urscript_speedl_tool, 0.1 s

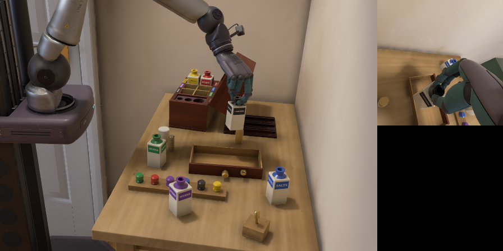R 157 473 1115, 0 100 -1, 68 0 -74, 14, tips 15 31 124, 24 59 126, 6 61 125, -10 42 57, -22 42 51. Base. Camera 667, 1 45 89, 100 -3 0

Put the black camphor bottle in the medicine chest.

speedl(in_tool([-0.024, -0.222, -0.037, -0.06, 0.00, 0.38]), a=5)
rq_move(255)
set_thumb([0.000, 0.000, 0.000])
set_index([0.000, 0.000, 0.000])
set_middle([0.000, 0.000, 0.000])
set_ring([0.000, 0.000, 0.000])
set_little([0.000, 0.000, 0.000])
set_base([0.000, 0.000, 0.00])
